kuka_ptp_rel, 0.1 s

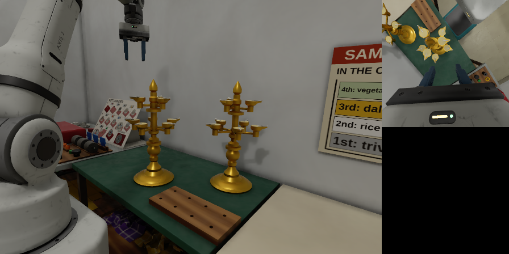R joints -31 21 63 -5 106 155, 503 241 473, -12 -16 -98, -82 58 0, 51. Torso joints 449. Camera -26 -438 369, 78 59 -20, 61 -79 3

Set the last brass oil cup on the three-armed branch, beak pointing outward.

END
